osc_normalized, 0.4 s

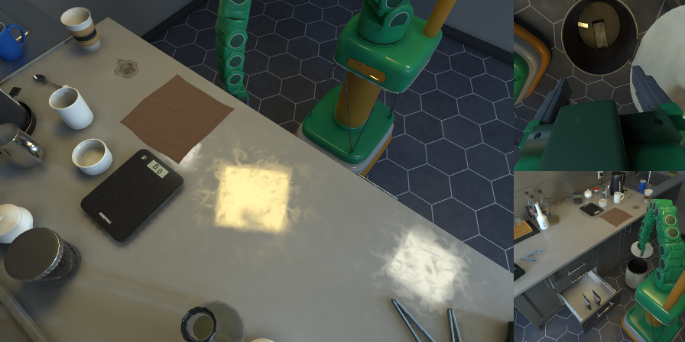R 489 -344 580, 0 0 -100, 76 -64 0, 94. Camera 1120 304 1674, -37 -31 -88, -63 78 -1

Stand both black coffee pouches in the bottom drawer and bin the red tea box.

done
